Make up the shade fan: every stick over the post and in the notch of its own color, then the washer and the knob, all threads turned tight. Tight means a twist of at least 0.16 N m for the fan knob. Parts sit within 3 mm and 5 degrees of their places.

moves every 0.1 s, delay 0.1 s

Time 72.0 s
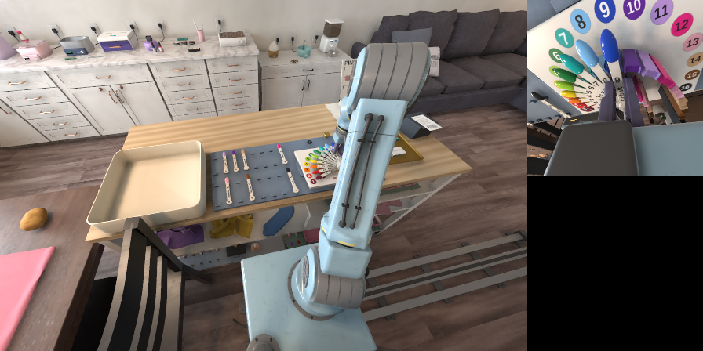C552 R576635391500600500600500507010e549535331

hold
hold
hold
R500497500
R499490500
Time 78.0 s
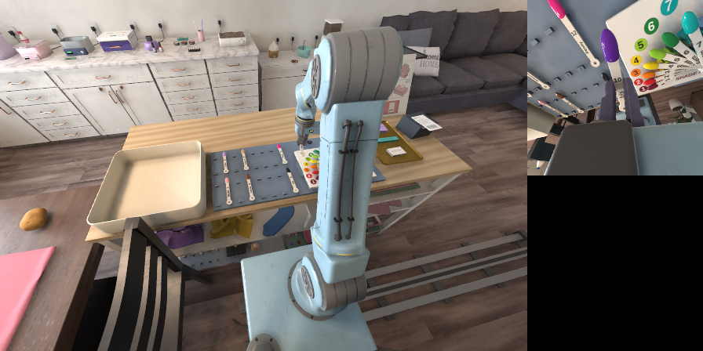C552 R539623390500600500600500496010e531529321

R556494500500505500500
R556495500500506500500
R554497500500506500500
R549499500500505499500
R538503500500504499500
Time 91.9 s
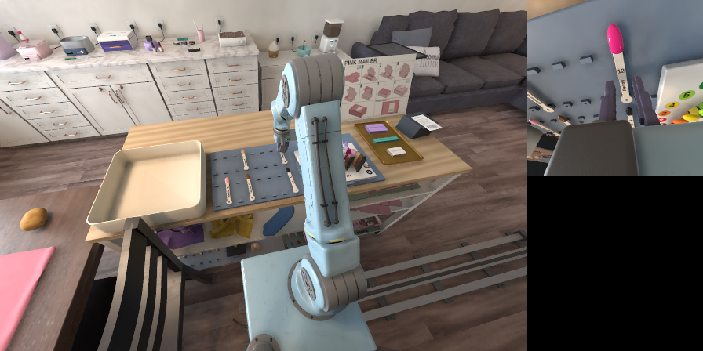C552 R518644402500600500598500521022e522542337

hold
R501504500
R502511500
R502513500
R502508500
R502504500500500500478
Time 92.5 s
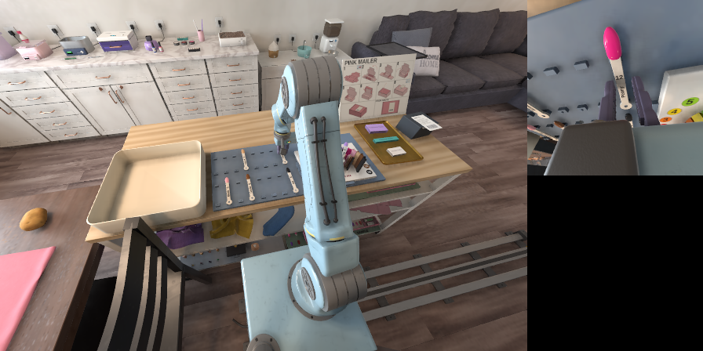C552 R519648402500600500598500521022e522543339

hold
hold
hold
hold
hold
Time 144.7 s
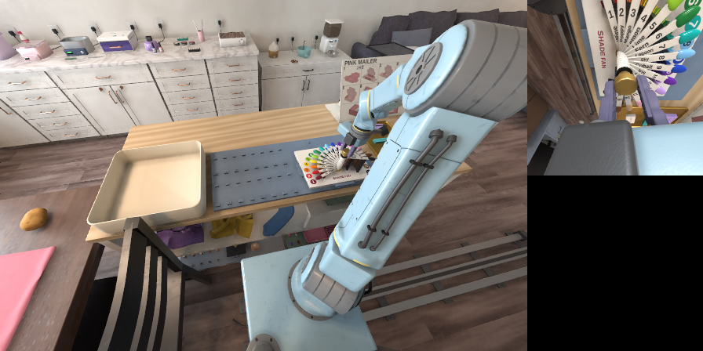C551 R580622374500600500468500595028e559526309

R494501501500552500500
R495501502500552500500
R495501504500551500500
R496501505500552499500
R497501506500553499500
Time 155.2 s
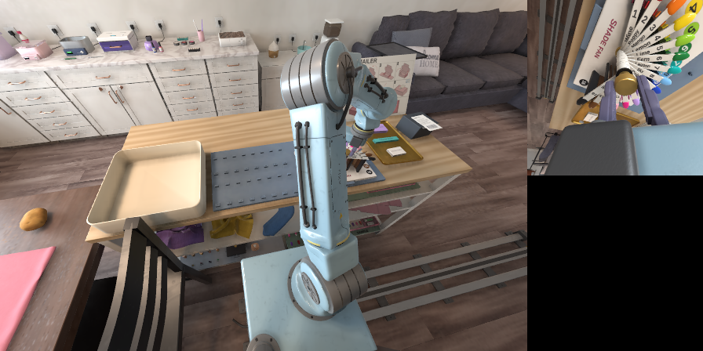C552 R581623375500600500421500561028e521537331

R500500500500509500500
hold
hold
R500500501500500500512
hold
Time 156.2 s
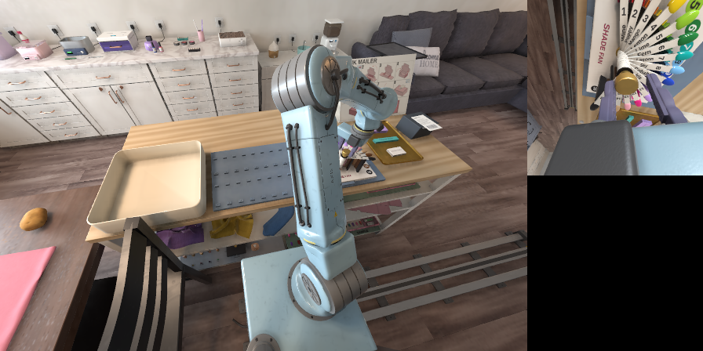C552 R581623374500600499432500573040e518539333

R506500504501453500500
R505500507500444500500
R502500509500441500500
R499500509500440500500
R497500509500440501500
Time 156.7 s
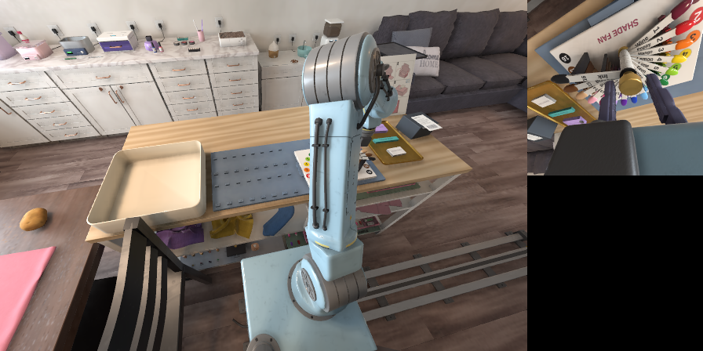C552 R583623377500600500401500487040e530533328

R496500508500441501500
R494500507500440500500
R492500505501441500500
R491500503500442501500
R491500501500441500500
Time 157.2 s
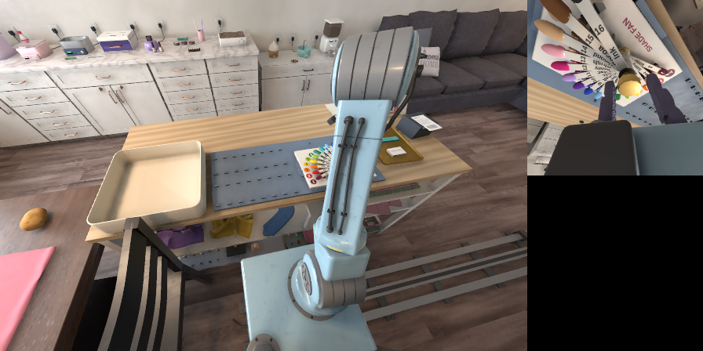C552 R580623381500600500468500405040e539530323

R491500500500441500500
R491500497500442500500
R492500496500443501500
R493500494500443501500
R495500493500443500500
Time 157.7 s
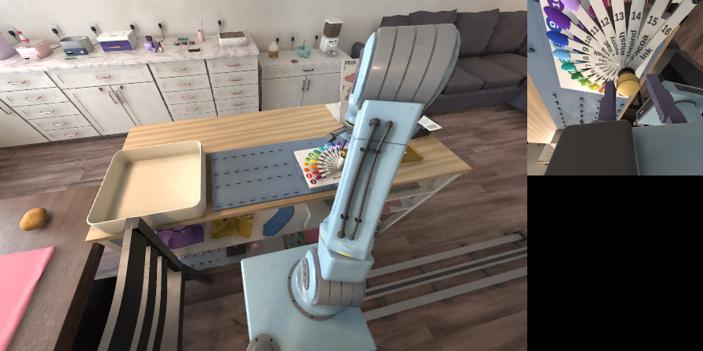C552 R575623380500600499570500429040e545528319

R496499492501443500500
R498500491500445500500
R500500491500445500500
R501500492500447500500
R503500493500449501500
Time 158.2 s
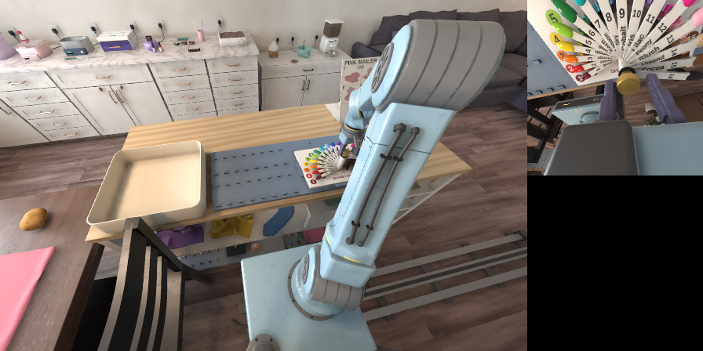C552 R574623375500600500597500526040e550526313

R505500494500449501500
R506500494500448500500
R507500495501448500500
R508500497500448501500
R509500499500448500500
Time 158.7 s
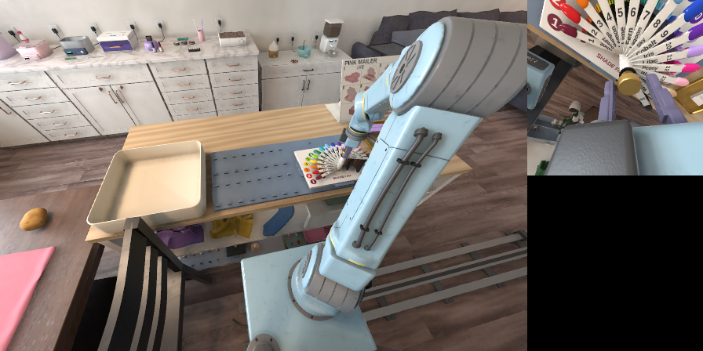C552 R577623372500600500533500594040e555525309

R507500501500448500500
R507500502500449501496
R505500504500456501500
R503500505500465500462
R501500504500479500500
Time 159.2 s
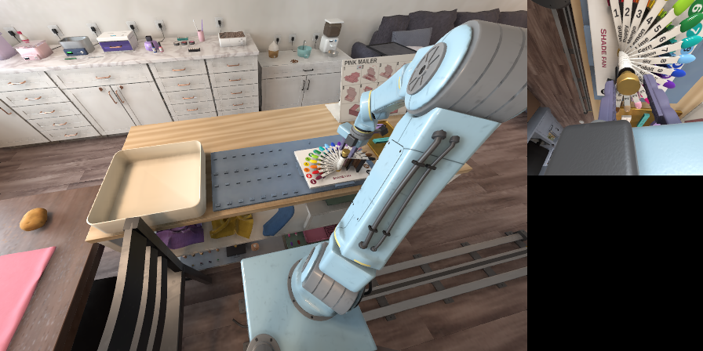C552 R580623374500600499447500585034e561526309

R501500502500492500500
hold
R500500500501501500500
R499500500501511500500
R498500499500523500500
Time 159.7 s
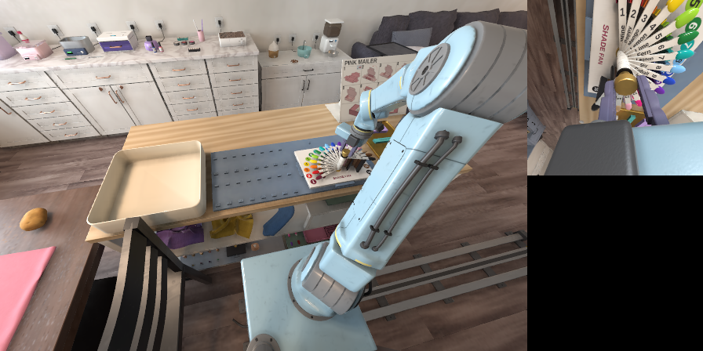C552 R581623374500600500438500579028e562526309

R497501499500536500500
R495501499500545500500
R495501500500551500500
R495501501500551500500
R495501502500552499500
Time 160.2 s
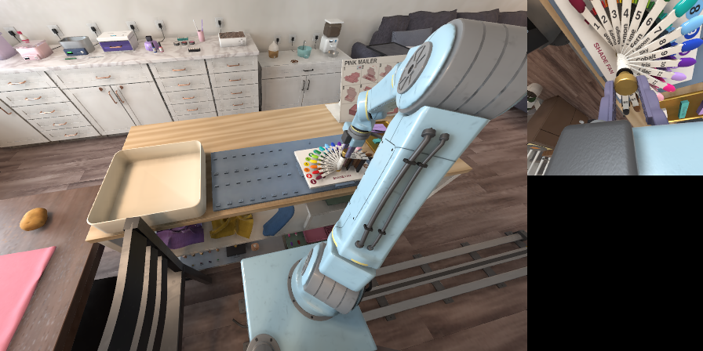C551 R578623374500600500510500599028e558525310

R496501503500552499500
R496501504500552500500
R497501505500553500500
R498501506500554499500
R499501506499554499500
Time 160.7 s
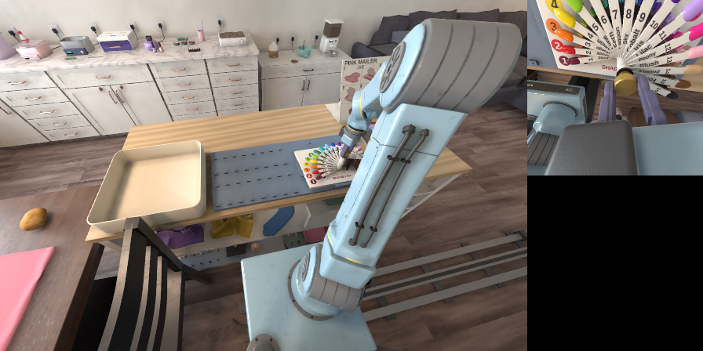C552 R575623375500600500588500547028e552525312

R501501506499554500500
R502501506500554500500
R503501506500556499500
R505501505499558499500
R506501504499558500500
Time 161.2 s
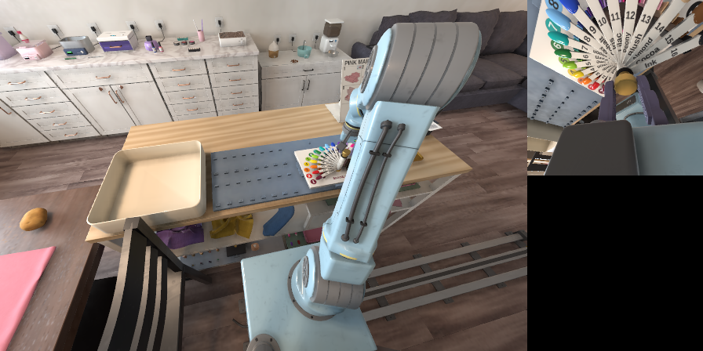C552 R575623378500600500587500450028e547527316

R507501503499558499500
R508501502499558499500
R508501500499558500500
R508501499499559500500
R508501497499560499500
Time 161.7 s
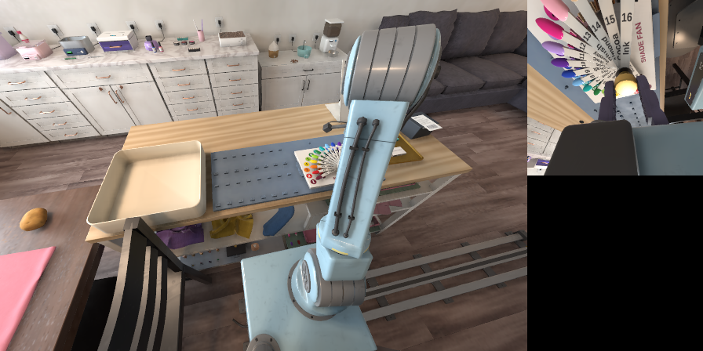C552 R578623380499600500496500400028e542529320

R508501496499559499500
R507501495499559500500
R505501494499560500500
R504501493499559500500
R502501492499560501500
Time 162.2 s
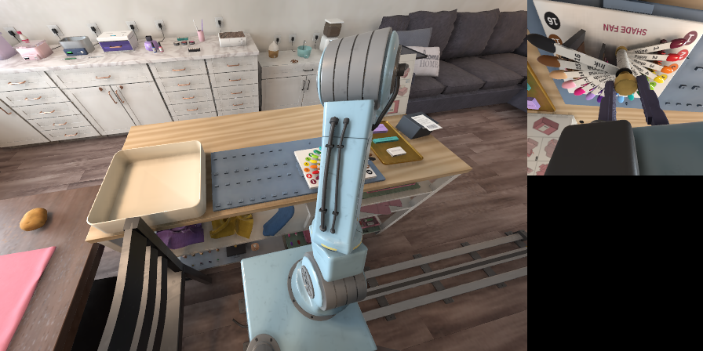C552 R581623378500600500408501460028e534531325

R501501493499559501500
R499501493499559501500
R498501494499556500500
R497500496500547500500
R498500497500534500500
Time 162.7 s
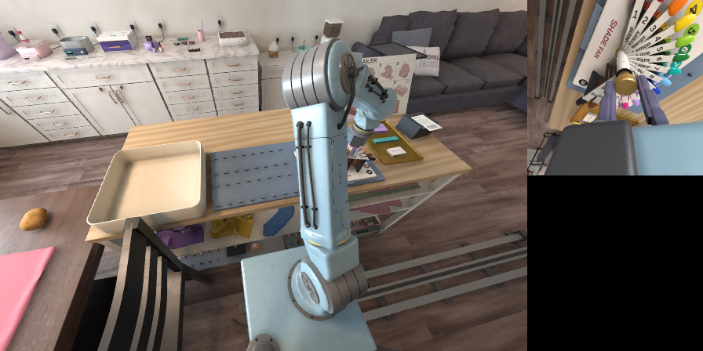C552 R581623375500600500421500561028e523536331

R499500499500517500500
hold
R500500501500501500500
hold
hold
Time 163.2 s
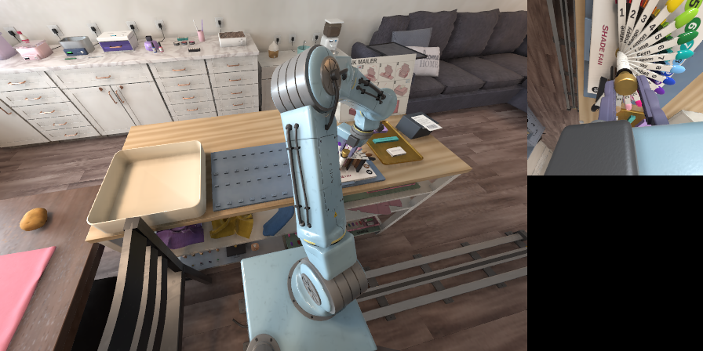C552 R581623374500600500437500578028e518539333

R501500501500500500512
hold
hold
hold
R500501500500495500500
R502500500500483500500
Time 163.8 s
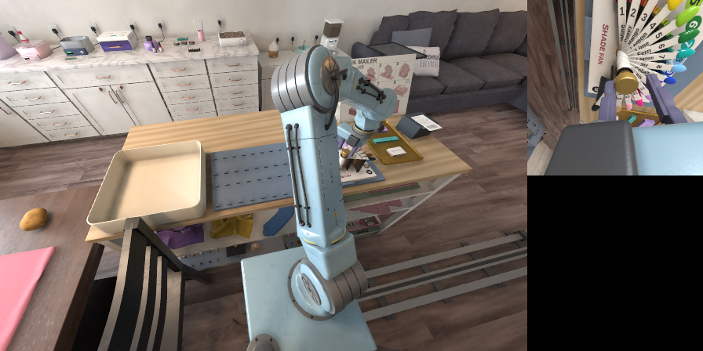C552 R581623374500600500437500578040e518539333

R505500501500469500500
R506500504501454500500
R505500507501444500500
R502500508500441500500
R500500509500440500500
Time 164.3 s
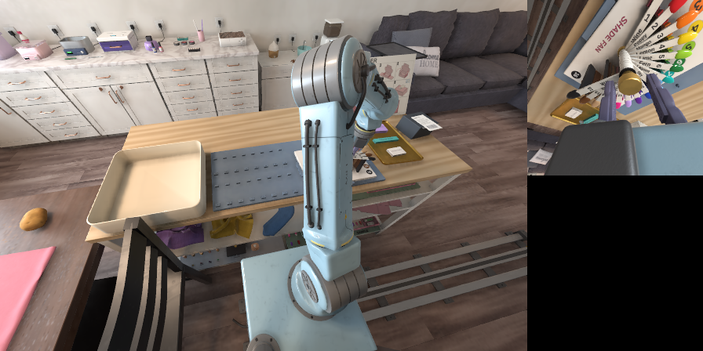C552 R583623376500600500403500523040e527534329

R498500509500441501500
R496499508500441501500
R493500507500441500500
R492500506501441500500
R492500504500441500500
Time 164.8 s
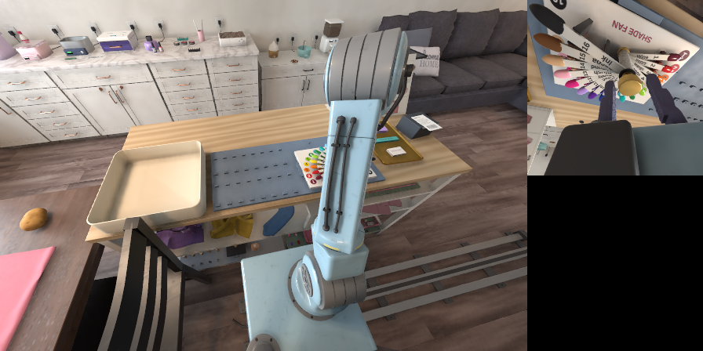C552 R581623380500600500438500422040e538531324

R491500501500441500500
R490500499500441500500
R491500497500441500500
R492500496500443501500
R493500494500444501500
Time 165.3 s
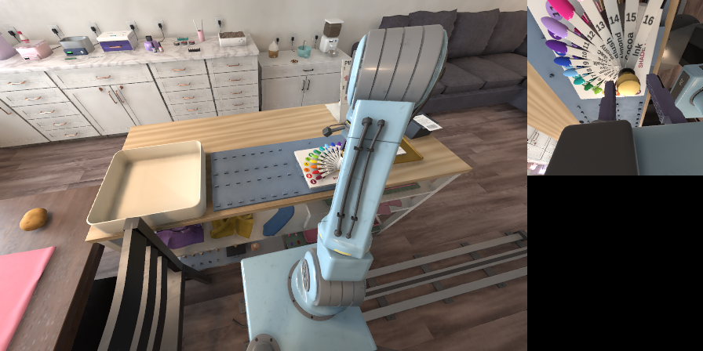C552 R577623381500600500543500410040e544528320

R495500493500444500500
R496500492500443500500
R498500492500445500500
R500500492501446500500
R501500492501446500500
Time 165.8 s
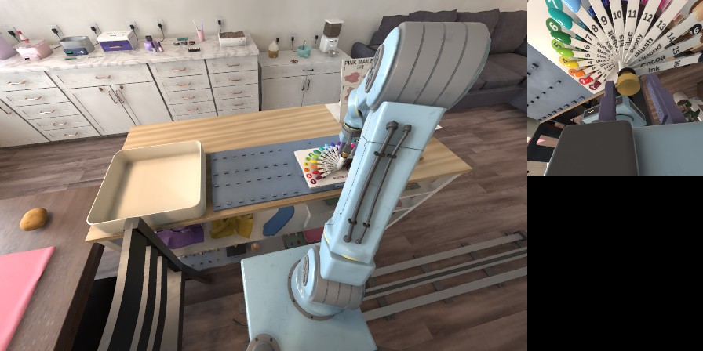C552 R574623377500600499600500493040e549526314

R503500492500448500500
R505500493500448500500
R506500494500448501500
R507500496500448500500
R507500497500448500500
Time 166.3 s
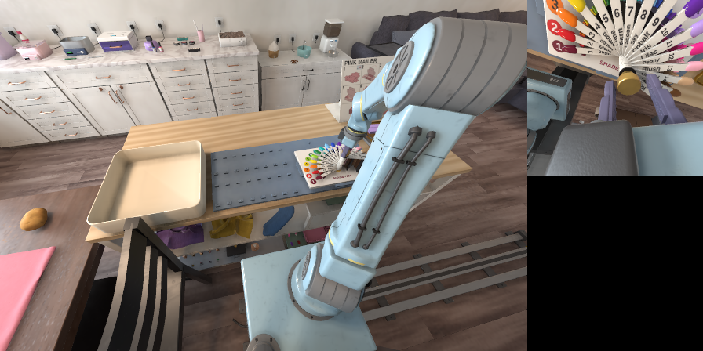C552 R576623373500600500561500579040e554525310

R508500498500448500500
R508500501500448501500
R508500503500448501496
R506500504500454500500
R503500505500464500460
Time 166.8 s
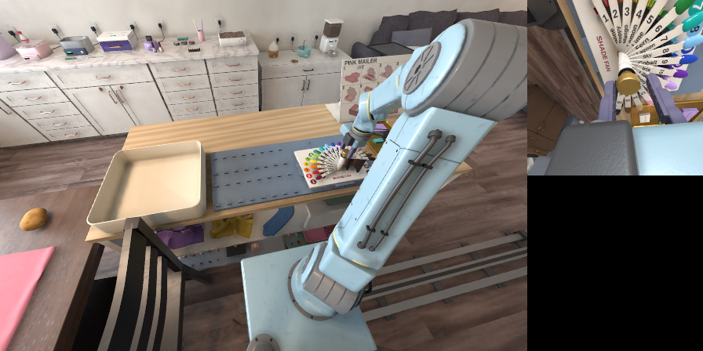C552 R580623373500600500468500595040e560526309

R500500504500478500500
hold
R500500500500498500500
hold
R499500499500509500500
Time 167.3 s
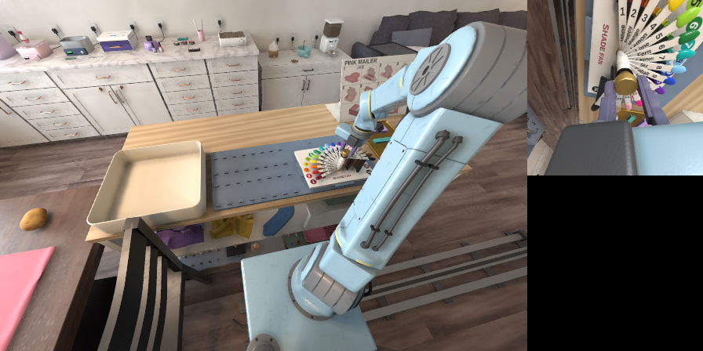C552 R581623374500600500437501577028e562526309

R498500499500522500500
R496500499500535500500
R495500499500545500500
R494500500500550500500
R494500501500552500500
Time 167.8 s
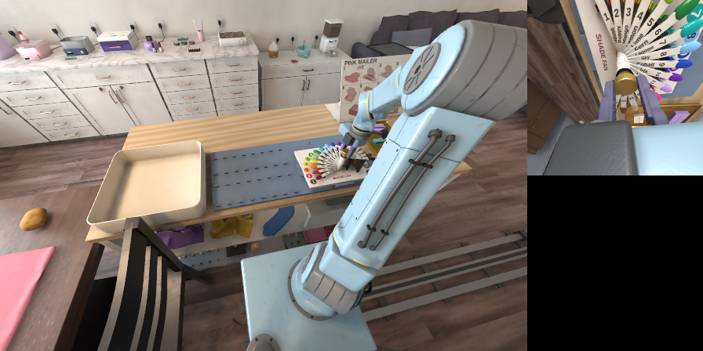C551 R580623374500600499470501595028e559526310

R494500502500551500500
R495500503500551499500
R495500504500551499500
R496500505500553500500
R497500506500554500500
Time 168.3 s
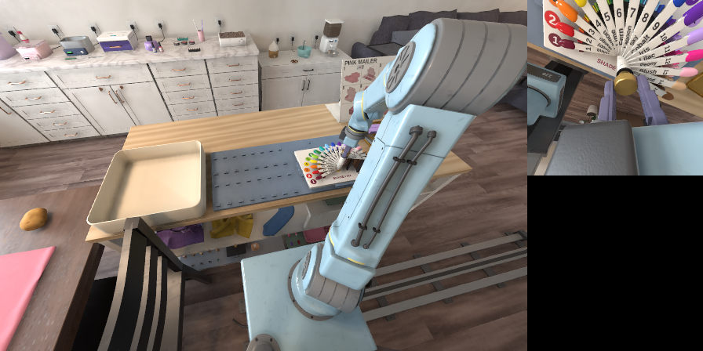C552 R576623374500600500568500573028e554525311

R499500507500553499500
R500500507500553499500
R502500507500554500500
R503500507500556500500
R505500506499556499500
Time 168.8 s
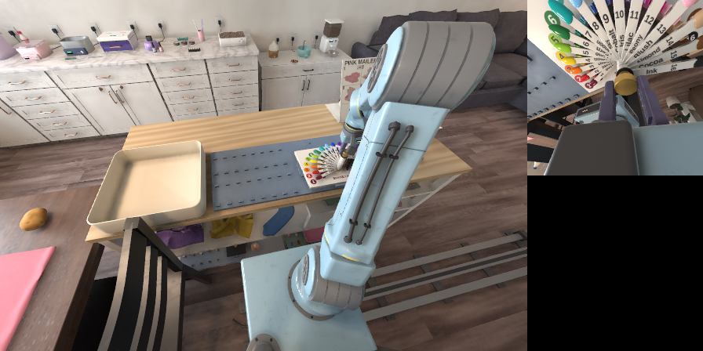C552 R575623377500600500598501481028e549526315

R506500505499556499500
R507500504499556499500
R508500502499557499500
R509500501499559499500
R509500499499559500500
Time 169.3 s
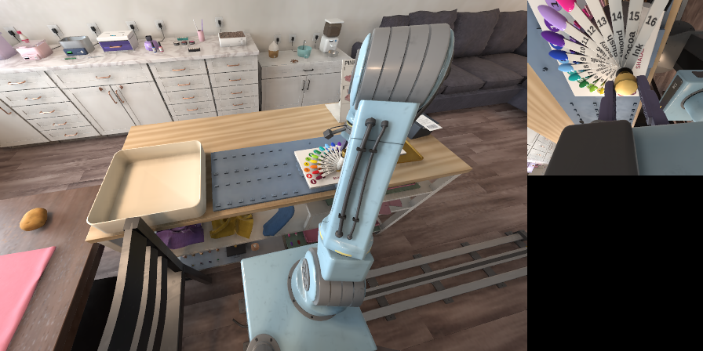C552 R577623380500600500531500405028e543528319

R509500497499559500500
R508500496499559500500
R507500494498559500500
R506500493498559500500
R505500492498560500500
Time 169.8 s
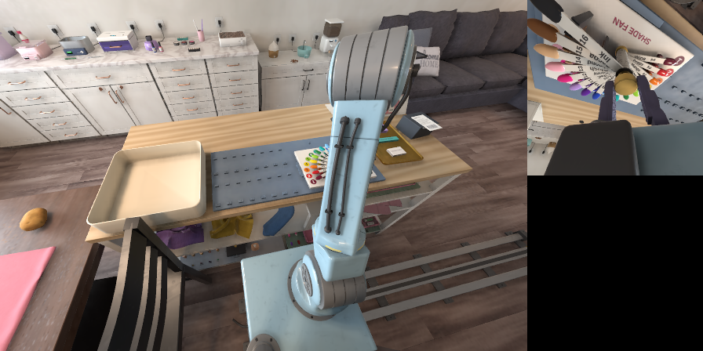C552 R581623379500600501429501429028e537530324

R503500492498559500500
R501500492499559501500
R499500492499559501500
R498500493499557501500
R497500494500551500500
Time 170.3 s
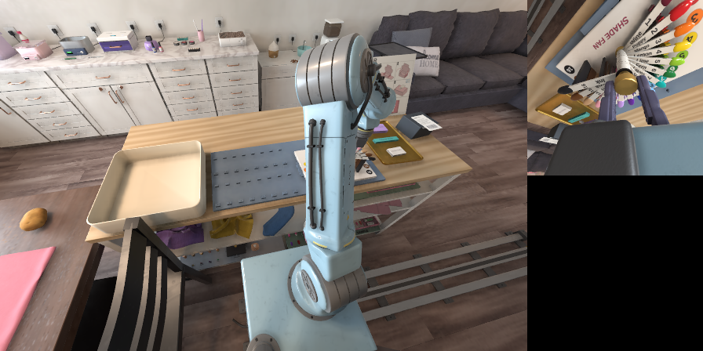C552 R582623376500600500405500532028e526535329

R497500496500543500500
R497500497500536500500
R497500498500530500500e479518515
R498500499500524500500e478522518
R498500500500518500500e482520515
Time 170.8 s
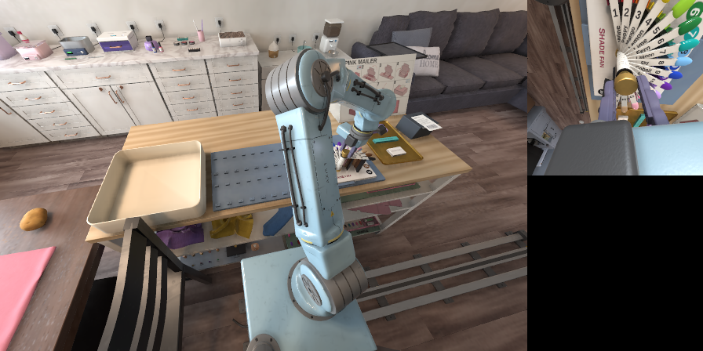C552 R580623374500600500453500589028e514542335

R499500500500511500500
hold
hold
R499500501500501500516
hold
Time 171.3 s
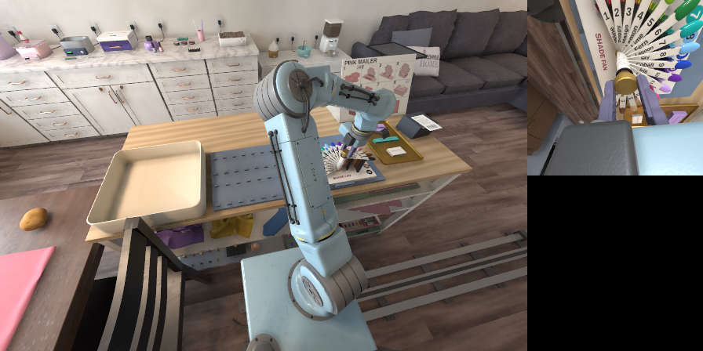C552 R580623374500600500468500595028e510547339

R499500501500500500500
hold
R500499501
R500493500e496503502
R500484499e492505502
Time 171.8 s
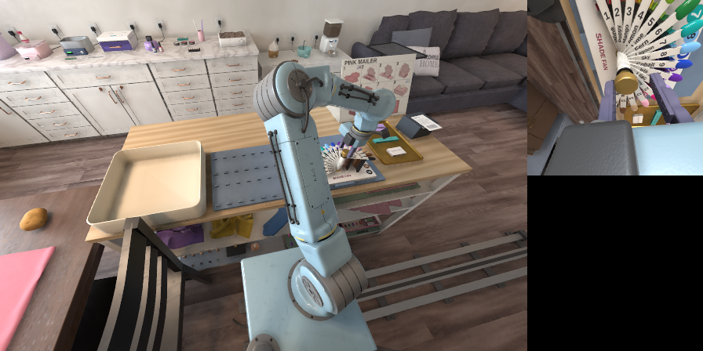C552 R580623373500600500469500595044e509547339

R500472498e492503499
R501462497e497494492
R501456498e501488488
R501456498e501491491
R501466499e502494494
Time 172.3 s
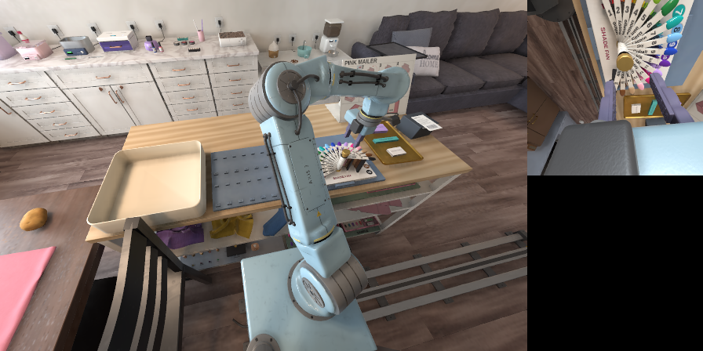C552 R580607373500600500469500595044e507546337

R500480500
R501491500
R500498500
hold
hold
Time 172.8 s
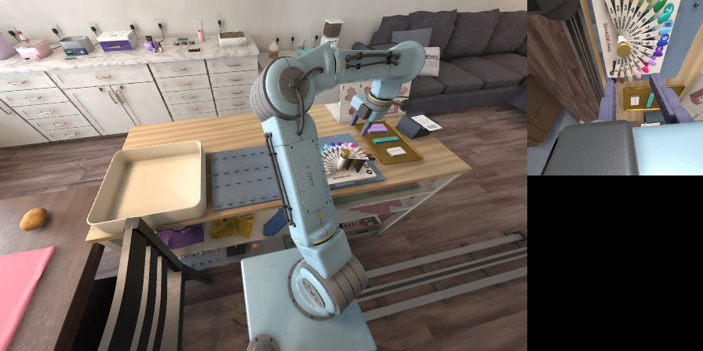C552 R580596372500600500469500595044e508544334

hold
R500500500
hold
hold
hold
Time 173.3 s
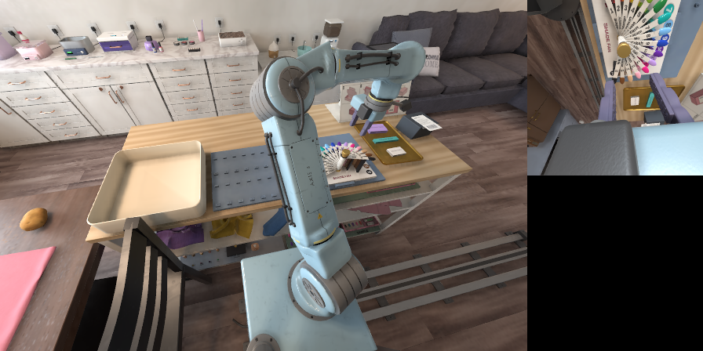C552 R580596372500600500469500595044e508544334

hold
hold
hold
hold
hold
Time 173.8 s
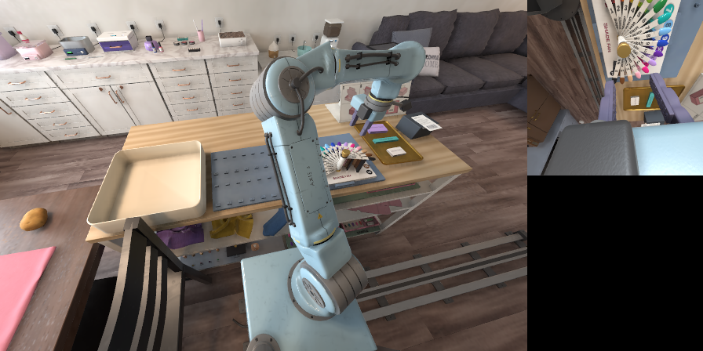C552 R580596372500600500469500595044e508544334

done
